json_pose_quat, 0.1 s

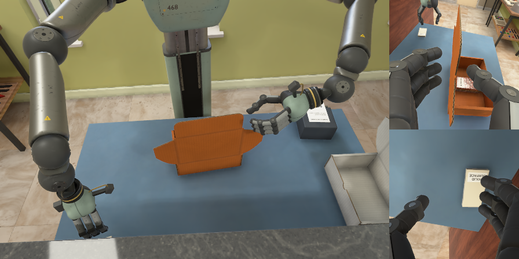R 675 -384 105, 5 3 -100, 97 25 5, 71, tips 0 -45 145, 23 44 147, 0 44 147, -23 43 146. L 535 126 283, -3 -95 -31, -100 1 7, 34, tips 0 27 145, 23 -25 147, 0 -25 146, -23 -25 147. Base. Camera 1023 -93 858, -64 5 -77, 15 99 -6
{"right": {"position": [0.675, -0.384, 0.105], "rotation": [0.010, 0.610, 0.792, 0.025], "gripper": 0.071, "thumb": [0.000, -0.045, 0.145], "index": [0.023, 0.044, 0.147], "middle": [0.000, 0.044, 0.147], "ring": [-0.023, 0.043, 0.146]}, "left": {"position": [0.535, 0.126, 0.283], "rotation": [0.434, 0.585, -0.560, 0.394], "gripper": 0.034, "thumb": [0.000, 0.027, 0.145], "index": [0.023, -0.025, 0.147], "middle": [0.000, -0.025, 0.146], "ring": [-0.023, -0.025, 0.147]}, "base": [0.000, 0.000, 0.000]}

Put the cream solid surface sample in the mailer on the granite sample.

{"right": {"position": [0.699, -0.397, 0.104], "rotation": [0.017, 0.643, 0.765, 0.028], "gripper": 0.072, "ring": [-0.023, 0.044, 0.147]}, "left": {"position": [0.534, 0.127, 0.284]}}
